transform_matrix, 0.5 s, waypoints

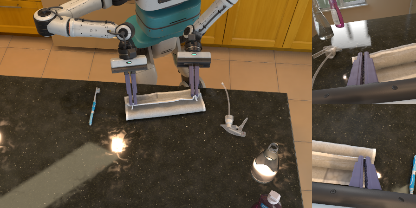R 452 -356 965, 56 -18 -81, -30 -95 0, 5. L 518 -130 966, 86 -43 -27, -45 -90 0, 4. Camera 1322 -676 2158, -55 26 -80, 44 90 0
right matrix: 0.771 -0.304 0.559 0.452 -0.248 -0.953 -0.176 -0.356 0.586 -0.003 -0.810 0.965; gripper: 0.005
left matrix: 0.244 -0.446 0.861 0.518 -0.119 -0.895 -0.429 -0.130 0.962 0.002 -0.272 0.966; gripper: 0.004

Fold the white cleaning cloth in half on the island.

right matrix: 0.770 -0.307 0.560 0.448 -0.247 -0.952 -0.181 -0.355 0.588 0.001 -0.809 0.949; gripper: 0.004
left matrix: 0.246 -0.436 0.865 0.516 -0.116 -0.900 -0.421 -0.126 0.962 0.003 -0.272 0.951
